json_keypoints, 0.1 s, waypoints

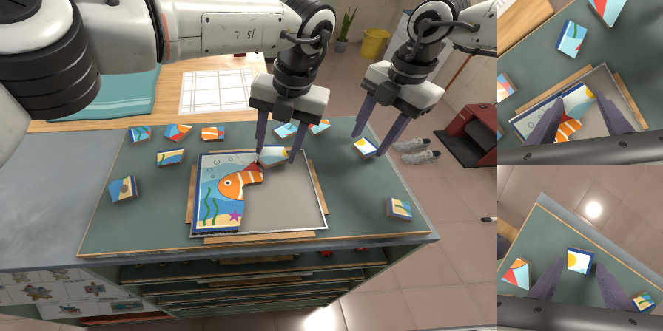R 515 -326 52, 0 0 -100, -90 -43 0, 62. L 492 -97 61, 3 6 -100, -41 -91 -7, 64. Base. Head -5 50. Camera 147 -6 436, 64 -5 -77, -8 -100 0
{"right": {"points": [515.2, -326.1, 172.1, 552.4, -308.5, 52.0, 477.8, -343.7, 52.1]}, "left": {"points": [488.6, -103.9, 180.2, 474.4, -134.5, 57.7, 509.1, -58.7, 63.3]}, "base": [0.0, 0.0, 0.000], "head": [-0.084, 0.879]}

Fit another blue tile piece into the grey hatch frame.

{"right": {"points": [515.1, -324.0, 164.3, 552.5, -306.3, 44.3, 478.3, -342.2, 44.2]}, "left": {"points": [487.1, -103.8, 166.5, 474.6, -134.0, 44.1, 508.1, -60.0, 49.5]}, "head": [-0.086, 0.877]}
